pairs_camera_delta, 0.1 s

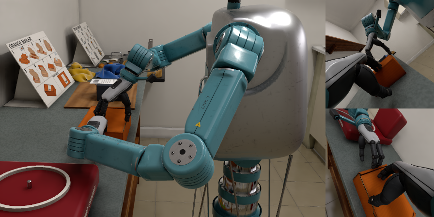R -154 38 1160, 2 93 36, -90 18 -40, 64, tips 14 8 124, 22 86 126, 4 89 125. L -187 98 1077, -4 53 85, -2 85 -53, 66, tips 15 -7 125, 21 -87 125, 4 -88 125. Base. Camera 1317, 4 -94 -33

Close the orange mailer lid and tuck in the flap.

R: position x=+2 y=+4 z=+1 rotation rx=+2.0 ry=+1.5 rz=-4.2 grip=-2 thumb thumb_x=+1 thumb_y=-1 thumb_z=+0 index index_x=+0 index_y=-1 index_z=+0 middle middle_x=+0 middle_y=-3 middle_z=+1 | L: position x=+0 y=+9 z=+2 rotation rx=-1.6 ry=+0.1 rz=-0.6 grip=-15 middle middle_x=+0 middle_y=+15 middle_z=-2 | base forward=+0 left=+0 turn_left=+0.0
